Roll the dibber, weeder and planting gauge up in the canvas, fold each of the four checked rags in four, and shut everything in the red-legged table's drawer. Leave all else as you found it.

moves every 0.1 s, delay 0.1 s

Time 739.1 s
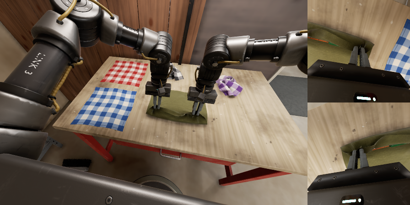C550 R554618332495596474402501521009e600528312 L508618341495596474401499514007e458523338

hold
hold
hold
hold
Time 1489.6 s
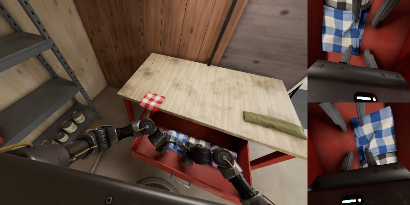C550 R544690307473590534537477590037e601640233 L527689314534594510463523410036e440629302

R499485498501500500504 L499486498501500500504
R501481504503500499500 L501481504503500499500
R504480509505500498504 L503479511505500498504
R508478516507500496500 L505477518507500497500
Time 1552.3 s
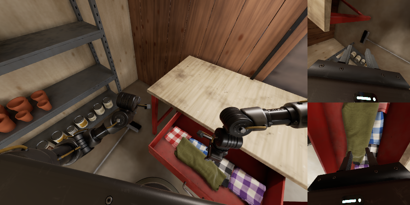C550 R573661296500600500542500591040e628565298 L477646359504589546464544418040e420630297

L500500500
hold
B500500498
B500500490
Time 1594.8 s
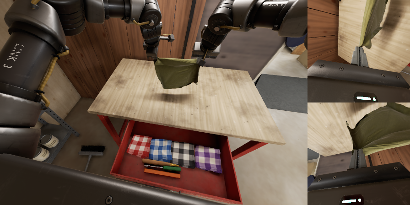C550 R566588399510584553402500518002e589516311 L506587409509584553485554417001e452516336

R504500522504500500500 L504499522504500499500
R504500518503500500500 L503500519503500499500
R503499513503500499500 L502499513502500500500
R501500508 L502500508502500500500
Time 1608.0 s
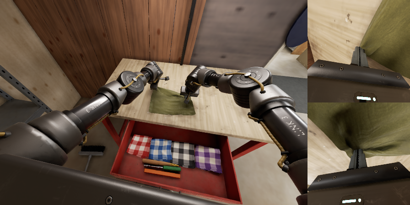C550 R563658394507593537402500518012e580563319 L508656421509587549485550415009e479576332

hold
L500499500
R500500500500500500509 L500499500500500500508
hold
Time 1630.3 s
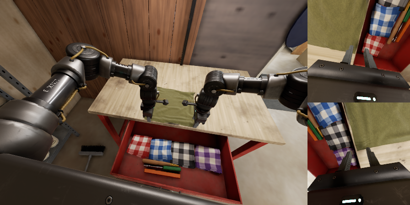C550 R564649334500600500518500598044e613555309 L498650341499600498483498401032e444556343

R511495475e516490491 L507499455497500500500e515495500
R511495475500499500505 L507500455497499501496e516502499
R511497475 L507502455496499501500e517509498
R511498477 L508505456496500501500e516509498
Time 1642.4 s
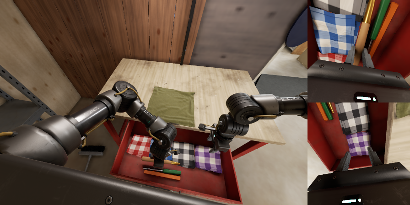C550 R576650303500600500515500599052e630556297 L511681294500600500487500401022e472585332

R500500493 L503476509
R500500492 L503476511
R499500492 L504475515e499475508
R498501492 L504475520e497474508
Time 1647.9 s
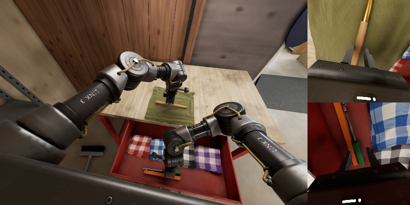C550 R523688283499600496513504599047e575594309 L530651375502599513479513403031e482557334

R499507501 L482488491498500500500
R499506501501500500500 L473491487498499500505
R499505501501500500500 L467494485497499500500e460487514
R500505500 L464494484e459486512
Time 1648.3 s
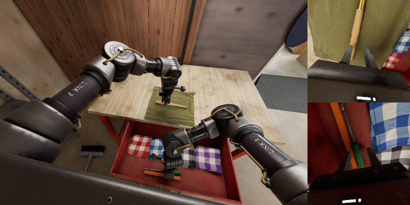C550 R523690284500600498513502599047e574596308 L520647370502599510480510403036e469551339

R500504500501500500500 L463494483497500501500
R500504500 L464495482497499501505
R500504500 L465496481497499501500
R501503501501500500495 L467498479497499501500
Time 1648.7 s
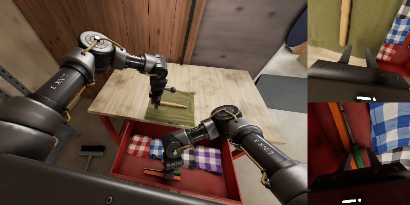C550 R523692284500600499513501599047e574597308 L505644363501600507480507402041e452547343

L471499477497500500500
R500501501500500500491 L473500475498500500503
R500500502 L474501474498500500500
R500500502500500500497 L475501473498499501500
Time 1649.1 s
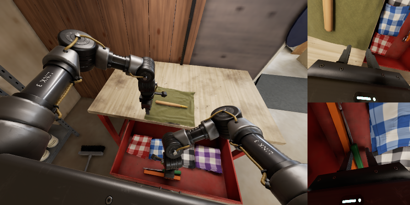C550 R523692284500600500513500599038e574597308 L494644353501600504481504402044e439546344

R501500502 L475501473498499501500e478498499
R501500502500500500496 L475501473498499501504e477497499
R501500502 L475501474e478500498
R500500502 L475502473498500500500e478502497
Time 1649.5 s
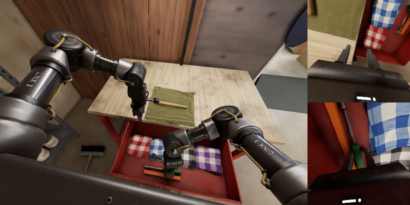C550 R524693285500600500513500599031e575597308 L483645342500600502482502402048e430547343

R500501502 L477502475498500500500
R500502502 L481502478
R501504501 L486502481
R501505500500500500497 L491503484499500500503
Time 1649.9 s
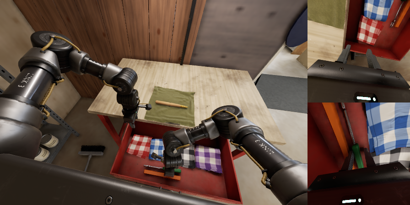C550 R524693286500600500513500599031e575597308 L475646332500600501482501402048e423547342

R500505500 L495502489
R500504500 L497502493
L498501497
hold
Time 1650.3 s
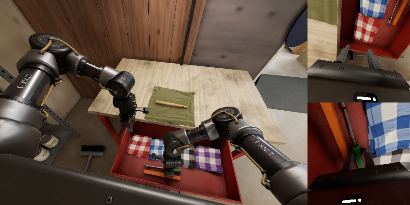C550 R524695286500600500513500599028e575598307 L474646329500600500482500402051e422548342

L500500499
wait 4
R500500499500500500472
R499500497
hold
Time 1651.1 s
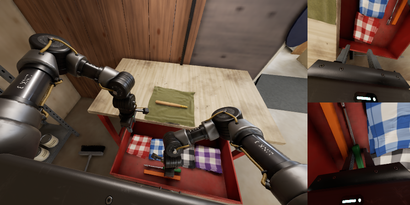C550 R524695286500600500513500599028e575598307 L473647329500600500482500402051e422548342

hold
hold
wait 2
R500498500
R500496500
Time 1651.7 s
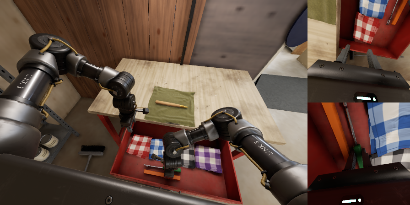C550 R524695285500600500513500599019e575598307 L473647329500600500482500402051e422548342

R500492501 L500500499
R501489501e498490505
R501486501 L499500498
R500484501 L499500497
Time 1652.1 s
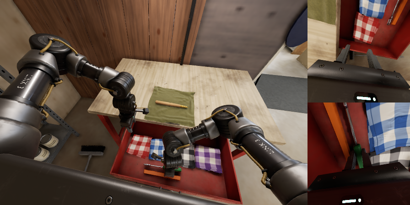C550 R524691286500600500513500599019e575595309 L473647329500600500482500402051e422549342

R500482503 L499500495
R501480505 L499500493
R502478509 L499501491
R502476510 L498501489500500500503
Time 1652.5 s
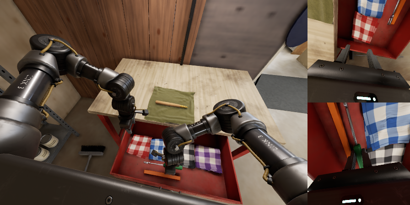C550 R524683288500600500513500599019e575589312 L473647326500600500482500402051e422549342

R502474513 L498501487
R502473515e503472510 L497501486
R503474517e498464511 L498502486
R504474520501500499500e500462511 L499502487
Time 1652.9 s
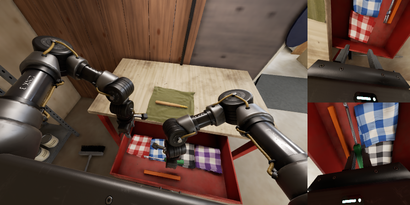C550 R525672294500600500513500599019e576578316 L472648320500600500482500402054e423551342

R505475524e505467508 L499503488
R505475528501501500500 L500503488
R506476530501502500500 L501503488500500501503
R507475531502501500500 L501502489
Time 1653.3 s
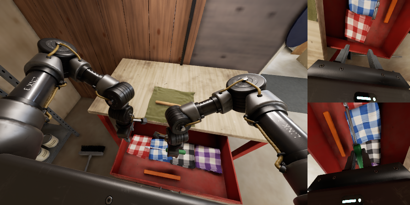C550 R527662305500600501514499599019e579566318 L472649315500600500482500402054e425552342

R507476531502501500500 L501502489
R506476532502501500500 L501503489
R506478532502501499500 L502504488
R507479533502501499500 L503504488
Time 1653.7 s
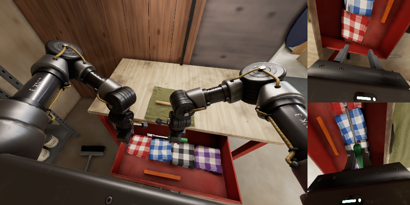C550 R530652318501600504515496599019e584557319 L472650311500600500482500402057e429554343

R507484534502501500500 L507506488e517505502
R507489535503501500500 L510507488499499500503
R507493537504501500500e501488500 L514508487
R508495538504502499500e500491501 L517509487
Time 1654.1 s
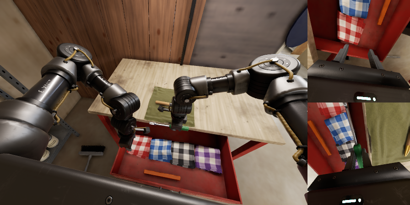C550 R533647332501600507517493598019e585551318 L476653306500600499483499401060e436557343

R508497539504501499500e499495501 L518510486499500500500
R507498539503501499500 L518510487
R508498539504501500500 L518510486499499500500
R507499538504501500500 L519511486499499500503
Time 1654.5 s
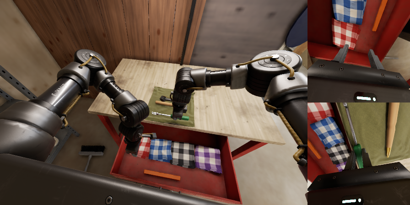C550 R536646348502599512518488598019e584550319 L484658300499600498484498401060e447563343

R508500537504501499500 L521512486498500500500
R507501535504501499500 L524514486
R507501534504501499500 L526516485499500500500
R506502533504501500500 L528517484499500500500
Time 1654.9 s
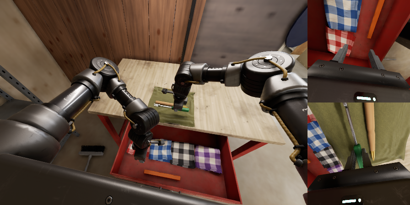C550 R539647363503599517519483597019e581551319 L493663294499600496484496401063e459570340

R506503532504501500500 L529518484
R506504532504501500500 L529519484499500500500
R506503529503500499500 L528519485499500500500e528516487
R505504526503500499500e483505501 L525518486499500500500
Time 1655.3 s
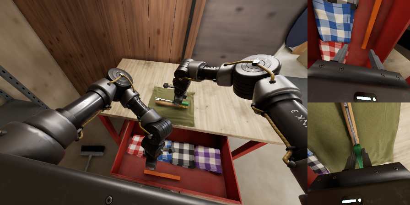C550 R542648376504598521520479596019e575554320 L505671288498600495484494401063e471577335

R503505520 L521516489499500500500
R503506514502501500500 L515514491
R502508508 L510513494
R500508504 L507512496
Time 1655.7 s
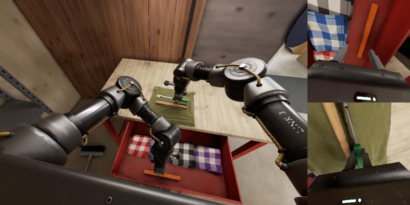C550 R543651383504597523521476595019e570557320 L512677284498600494484493402063e477583331

R499509501 L505511496
R500509500 L505511496
R501509500 L505511497
R501508500 L504511497
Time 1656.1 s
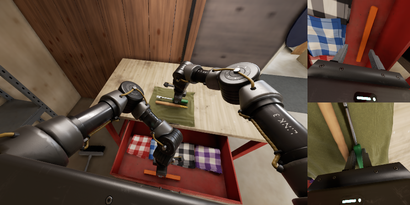C550 R543655383504597524521476595019e569560319 L514682283498600494484493402063e479586328

R500508500 L504510498
R499507500 L503508498
R499505500 L502506498
L501504498
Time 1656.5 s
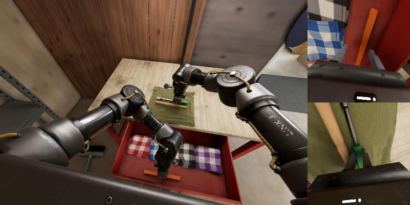C550 R543657384505597524521476595019e567563319 L516686282498600494484493402063e479589327

hold
R500504500
hold
hold
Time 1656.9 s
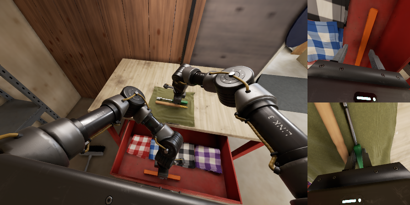C550 R543657384505597524521476595019e567563319 L516686282498600494484494402063e479590327

hold
R501503499
R501503500500500501508
hold
R500502501500500500510
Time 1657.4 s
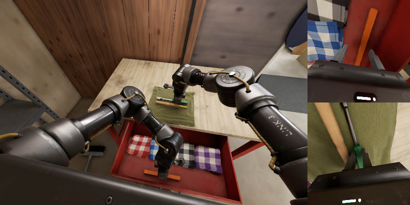C550 R543657384505597524521476595019e567563319 L516686282499600494484494402063e479590327

R500502501500500500507
R500502501
hold
hold
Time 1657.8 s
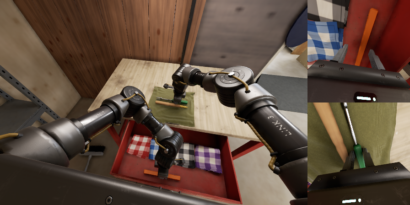C550 R543657384505597524521476595026e567563319 L516686282498600494484494402063e479590327

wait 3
R500499500
R500497500 L499501501500500500503
R500492499 L497502501
R500487498 L495502501500500500504
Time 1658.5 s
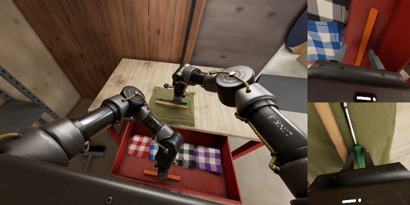C550 R543656384505597524521476595026e567562319 L515686282498600494484493402066e479590326

R501484496 L494502500
R504484494499500500500 L494503500
R510485491 L495504501
R515487488498500501504 L496504501
